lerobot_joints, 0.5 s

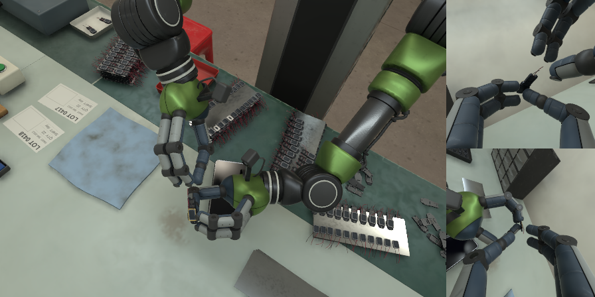R joints -17 -13 107 35 -80 0, 462 14 200, 66 59 -47, 70 -24 67, 18, tips 0 -18 146, 12 17 147, -12 17 146. L joints -8 -8 62 117 -54 -75, 509 56 168, 91 -31 30, -17 -89 -42, 3, tips 0 11 130, 12 -10 131, -12 -7 130. Torso joints 747. Camera 637 151 621, -49 -25 -84, -56 82 9
{"right_j1.pos": -17.1, "right_j2.pos": -13.0, "right_j3.pos": 107.2, "right_j4.pos": 34.8, "right_j5.pos": -80.0, "right_j6.pos": 0.1, "right_grip.pos": 14, "right_thumb_x.pos": 0.0, "right_thumb_y.pos": -17.9, "right_thumb_z.pos": 145.8, "right_index_x.pos": 11.5, "right_index_y.pos": 17.1, "right_index_z.pos": 146.6, "right_middle_x.pos": -11.5, "right_middle_y.pos": 17.1, "right_middle_z.pos": 146.4, "left_j1.pos": -8.0, "left_j2.pos": -8.1, "left_j3.pos": 62.2, "left_j4.pos": 117.4, "left_j5.pos": -54.1, "left_j6.pos": -74.6, "left_grip.pos": 2, "left_thumb_x.pos": 0.0, "left_thumb_y.pos": 11.5, "left_thumb_z.pos": 129.5, "left_index_x.pos": 11.5, "left_index_y.pos": -9.9, "left_index_z.pos": 130.7, "left_middle_x.pos": -11.5, "left_middle_y.pos": -6.6, "left_middle_z.pos": 129.5, "t1.pos": 747.5}

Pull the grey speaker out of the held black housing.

{"right_j1.pos": -18.5, "right_j2.pos": -8.4, "right_j3.pos": 103.0, "right_j4.pos": 34.2, "right_j5.pos": -82.5, "right_j6.pos": 3.5, "right_grip.pos": 14, "right_thumb_x.pos": 0.0, "right_thumb_y.pos": -17.9, "right_thumb_z.pos": 145.9, "right_index_x.pos": 11.5, "right_index_y.pos": 16.6, "right_index_z.pos": 146.5, "right_middle_x.pos": -11.5, "right_middle_y.pos": 17.7, "right_middle_z.pos": 146.1, "left_j1.pos": -8.0, "left_j2.pos": -8.1, "left_j3.pos": 62.2, "left_j4.pos": 117.4, "left_j5.pos": -54.1, "left_j6.pos": -74.6, "left_grip.pos": 0, "left_thumb_x.pos": 0.0, "left_thumb_y.pos": 10.0, "left_thumb_z.pos": 128.4, "left_index_x.pos": 11.5, "left_index_y.pos": -8.0, "left_index_z.pos": 129.3, "left_middle_x.pos": -11.5, "left_middle_y.pos": -6.4, "left_middle_z.pos": 129.6, "t1.pos": 747.5}
